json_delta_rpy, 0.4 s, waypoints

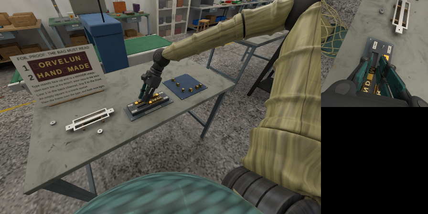R 637 -127 92, -10 49 -87, 98 21 0, 19. Base. Camera 126 -29 542, 65 -25 -72, -36 -93 0

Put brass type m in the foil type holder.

{"arm": {"position": {"x": 0.0, "y": -1.1, "z": -10.8}, "rotation": {"roll": 0.0, "pitch": 0.0, "yaw": -0.1}, "grip": 0.00}}
